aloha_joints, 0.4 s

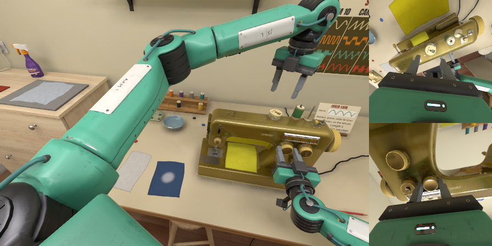R joints 72 30 -102 110 -31 -60 -73, 656 8 204, 91 42 0, -42 91 1, 41. L joints 103 16 -84 63 -84 104 -143, 711 87 385, 0 0 -100, -19 -98 0, 54. Torso joints 607. Base. Head 36 39. Camera 126 50 658, 62 46 -63, 59 -81 0
[1.792, 0.279, -1.462, 1.092, -1.458, 1.813, -2.495, 0.49, 1.258, 0.525, -1.782, 1.916, -0.539, -1.052, -1.276, 0.37, 0.607, 0.000, 0.000, 0.000, 0.630, 0.681]

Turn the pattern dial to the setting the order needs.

[1.793, 0.279, -1.461, 1.092, -1.458, 1.815, -2.495, 0.49, 1.462, 0.463, -2.028, 1.917, -0.497, -1.153, -1.817, 0.27, 0.606, 0.000, 0.000, 0.000, 0.629, 0.681]
